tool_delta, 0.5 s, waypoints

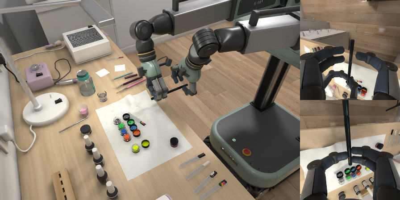R 0 542 574, 19 91 -36, 44 -40 -80, 5, tips 0 -12 130, 12 9 130, -12 10 130. L 87 529 628, -20 91 36, 45 41 -79, 23, tips 0 20 129, 12 -19 130, -12 -19 131. Camera 602, -4 69 72, 100 6 0

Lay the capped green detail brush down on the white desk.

R500500500500500500495t500504498i500496498m500496498 L499537430500500500521t500511501i500490500m500489500
